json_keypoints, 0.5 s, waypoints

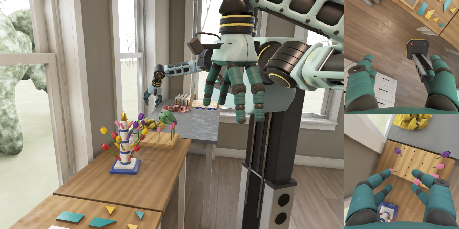R 231 -680 294, 11 -44 -89, -97 13 -18, 40, tips 19 -28 131, 19 28 131, -19 28 131, -19 -28 131. L 296 331 502, 0 0 -100, 0 -100 0, 112, tips 19 66 131, 19 -66 131, -19 -66 131, -19 66 131. Base. Camera 537 721 604, -29 -92 -26, -96 30 1
{"right": {"points": [218.0, -627.4, 400.6, 260.3, -684.3, 299.2, 201.6, -676.3, 288.1], "thumb": [18.6, -28.2, 131.2], "index": [18.6, 28.2, 130.8], "middle": [-18.6, 28.4, 131.3], "ring": [-18.6, -28.4, 130.9]}, "left": {"points": [296.7, 330.8, 621.9, 296.5, 265.0, 501.8, 296.5, 396.7, 502.0], "thumb": [18.6, 66.1, 131.0], "index": [18.6, -66.1, 131.0], "middle": [-18.6, -66.1, 131.0], "ring": [-18.6, 66.1, 131.0]}, "base": [0.0, 0.0, 0.000]}

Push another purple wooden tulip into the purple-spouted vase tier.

{"right": {"points": [74.0, -724.4, 329.5, 110.4, -762.8, 217.5, 50.1, -769.6, 216.8], "thumb": [18.2, -28.0, 130.6], "index": [18.6, 28.5, 130.9], "middle": [-18.6, 28.6, 131.3], "ring": [-18.6, -28.6, 130.9]}, "left": {"points": [296.3, 330.6, 621.9, 296.1, 264.9, 501.8, 296.1, 396.6, 502.0]}, "base": [-0.1, 0.0, 0.000]}
